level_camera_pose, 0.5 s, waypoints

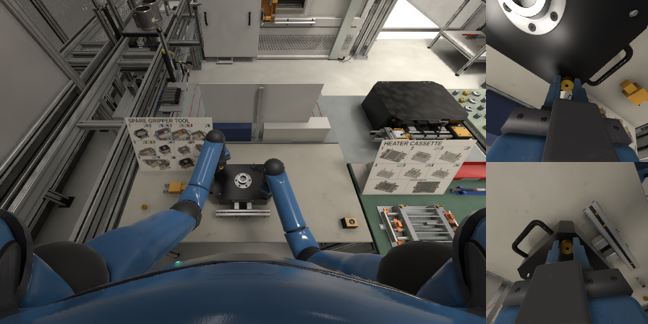R 110 801 333, 0 100 0, -54 0 -84, 25. L -110 800 469, 0 100 0, -88 0 -48, 25. Base. Head 0 58. Camera 906, 0 85 53, 100 0 0
R528700333500600500446500416025 L472700367500600500412500452025 B500500500 E500500

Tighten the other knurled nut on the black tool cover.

R528700333500600500413500451040 L472700367500600500400500499040
